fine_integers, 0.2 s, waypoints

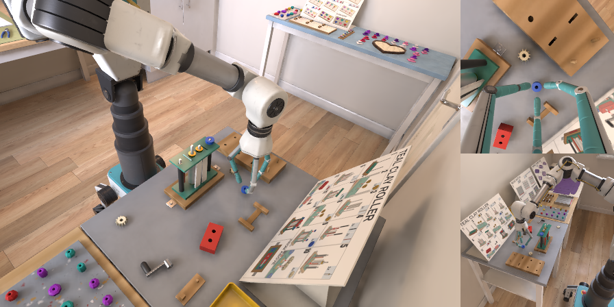R 597 4 38, 0 0 -100, 98 22 0, 33, tips 0 -23 199, 20 12 200, -20 12 200. Base. Camera 835 -450 637, -41 60 -69, 76 64 10
59728,417,3797,19616,24538,-24,3325,0,-2297,19924,2027,1167,19970,-1956,1154,19955,0,0,0

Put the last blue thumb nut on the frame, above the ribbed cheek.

59728,417,2197,19604,24579,9,3747,0,-2497,19924,2227,1268,19970,-2156,1254,19955,-10,37,1
